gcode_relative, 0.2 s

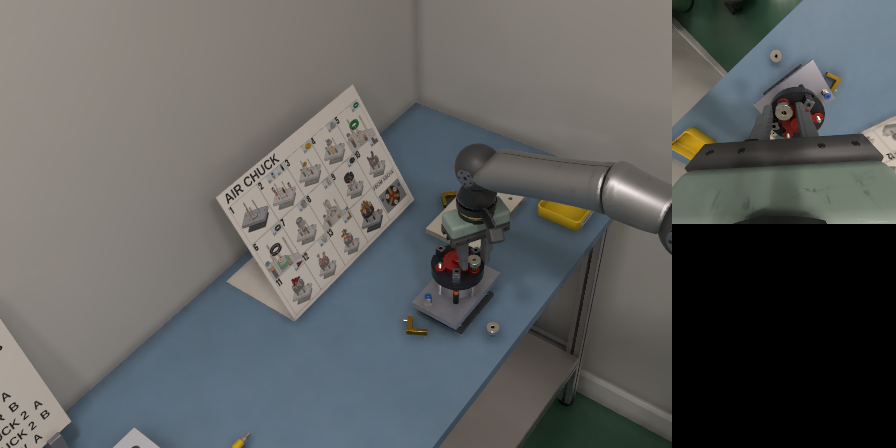R 593 136 153, 0 0 -100, 21 98 0, 32. Base. Camera -197 790 1256, 64 -31 -70, -51 -85 -9

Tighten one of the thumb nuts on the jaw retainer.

G91 G1 X0.0 Y0.0 Z0.0 A0.0 B0.0 C0.0 S15.9
